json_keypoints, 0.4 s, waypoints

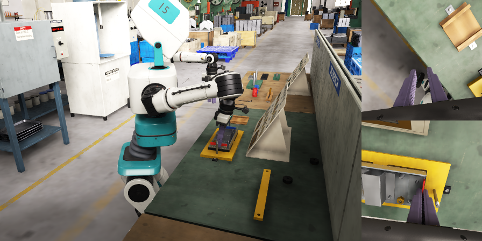R 333 -101 51, -16 8 -98, -41 -91 0, 2. L 378 372 117, 0 0 -100, 58 -81 0, 26. Base. Camera 82 -1355 668, 5 93 -36, 100 -7 -3
{"right": {"points": [351.7, -109.9, 168.7, 337.4, -90.6, 50.6, 328.1, -111.0, 50.5]}, "left": {"points": [377.8, 372.5, 236.6, 391.0, 353.6, 116.6, 364.1, 391.0, 116.6]}, "base": [0.0, 0.0, 0.000]}

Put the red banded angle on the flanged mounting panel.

{"right": {"points": [351.6, -109.9, 168.4, 339.5, -85.6, 50.3, 325.7, -116.0, 50.2]}, "left": {"points": [377.8, 372.3, 236.9, 390.9, 353.5, 116.8, 363.9, 390.8, 116.9]}, "base": [0.1, -0.1, 0.000]}
